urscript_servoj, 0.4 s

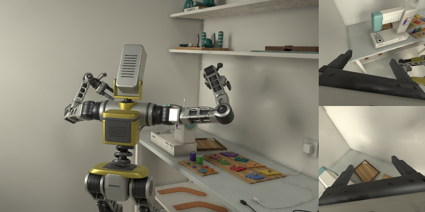R joints 71 107 -22 119 -93 80 32, 357 -473 423, 83 -24 -49, -27 -96 2, 110. L joints 62 45 -12 90 -80 100 -47, 489 239 317, 28 -77 -57, -96 -18 -23, 110. Torso joints 321. Base. Camera -1644 -518 646, 97 20 -17, 21 -98 3
servoj([1.2415, 1.8608, -0.3826, 2.0694, -1.6260, 1.3913, 0.5639]) # right
rq_move(0) # right
servoj([1.0888, 0.7817, -0.2131, 1.5722, -1.3879, 1.7439, -0.8130]) # left
rq_move(0) # left
set_torso([0.321])
set_base([0.000, 0.000, 0.0000])

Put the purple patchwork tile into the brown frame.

servoj([1.2469, 1.8661, -0.3868, 2.0703, -1.6219, 1.3888, 0.5612]) # right
servoj([1.0888, 0.7816, -0.2135, 1.5708, -1.3882, 1.7440, -0.8144]) # left
set_base([0.012, 0.001, 0.0618])
